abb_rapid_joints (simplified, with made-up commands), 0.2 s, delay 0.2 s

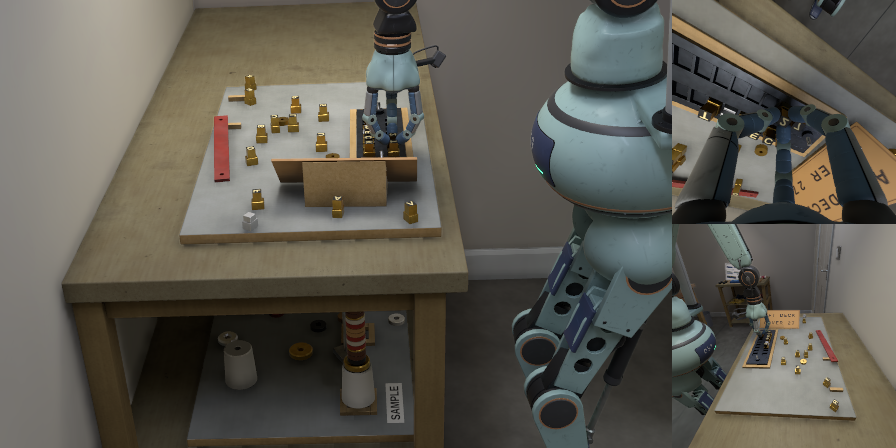R joints -7 23 132 -2 20 -82, 352 46 58, 1 0 -100, -1 100 0, 12, tips 0 -14 146, 13 7 147, -13 7 147. Torso joints 316. Base. Camera 390 1538 722, 4 -87 -49, -100 -2 -4
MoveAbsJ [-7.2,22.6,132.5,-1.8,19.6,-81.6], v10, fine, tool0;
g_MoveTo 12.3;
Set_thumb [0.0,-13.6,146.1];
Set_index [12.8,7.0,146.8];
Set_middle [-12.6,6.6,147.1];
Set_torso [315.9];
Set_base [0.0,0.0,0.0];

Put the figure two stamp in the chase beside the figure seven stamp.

MoveAbsJ [-7.2,23.2,132.5,-1.9,19.0,-81.5], v20, fine, tool0;
g_MoveTo 0.0;
Set_thumb [0.0,-10.2,144.2];
Set_index [5.7,3.7,143.5];
Set_middle [-4.8,3.4,142.9];
Set_base [-0.3,0.2,0.0];
